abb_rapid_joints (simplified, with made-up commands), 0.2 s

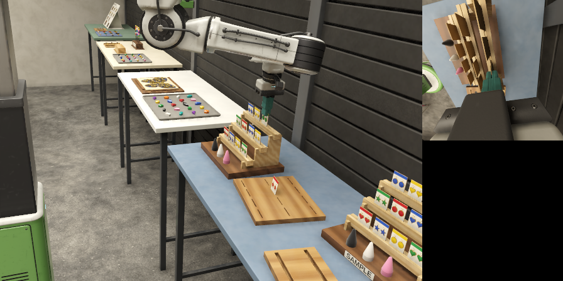R joints 25 82 -103 113 78 -78 0, 777 217 202, -1 7 -100, 100 0 -1, 1. Torso joints 591. Base. Camera 50 -1043 671, 35 86 -38, 93 -36 5
MoveAbsJ [25.3,82.1,-102.7,113.5,78.0,-77.5,0.0], v10, fine, tool0;
g_MoveTo 0.8;
Set_torso [590.5];
Set_base [0.0,0.0,0.0];

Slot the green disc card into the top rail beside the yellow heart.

MoveAbsJ [23.2,82.5,-103.4,112.3,78.1,-79.2,1.1], v50, fine, tool0;
g_MoveTo 0.0;
Set_base [0.1,0.0,0.0];
